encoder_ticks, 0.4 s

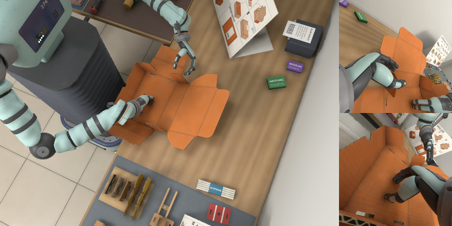R joints 37 31 -52 94 75 -63 -9, 414 -30 15, 0 1 -100, 24 97 1, 41, tips 13 13 104, 18 66 106, 3 67 106. L joints 20 35 -20 86 107 -49 48, 504 147 105, -7 -98 -21, -93 -1 38, 37, tips 13 -15 105, 18 -64 105, 3 -64 105. Torso joints 264. Base. Camera 808 -355 1212, -23 27 -94, 90 43 -9
2464,2396,1461,3115,2902,1333,1944,41,13,13,104,18,66,106,3,67,106,2273,2449,1820,3027,3268,1496,2599,37,13,-15,105,18,-64,105,3,-64,105,264,0,0,2048

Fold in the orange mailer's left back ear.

2465,2392,1457,3105,2898,1332,1945,45,13,13,105,18,68,105,3,71,107,2245,2419,1806,3059,3223,1547,2606,37,13,-14,105,18,-64,105,4,-65,105,264,0,0,2048
